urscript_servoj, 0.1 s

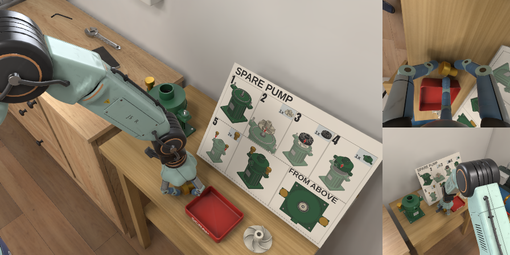R joints 8 38 101 4 23 -6, 520 -71 805, 16 -1 -99, 98 -8 16, 38, tips 0 -27 146, 24 13 147, -24 13 146. Torso joints 257. Camera 274 -511 1625, 34 56 -75, 84 -54 -2
servoj([0.1321, 0.6713, 1.7629, 0.0732, 0.3943, -0.1093])
rq_move(186)
set_thumb([0.000, -0.027, 0.146])
set_index([0.024, 0.013, 0.147])
set_middle([-0.024, 0.013, 0.146])
set_torso([0.257])

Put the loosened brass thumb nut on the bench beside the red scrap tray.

servoj([0.1320, 0.6791, 1.7621, 0.0743, 0.3860, -0.1110])
set_middle([-0.024, 0.013, 0.147])
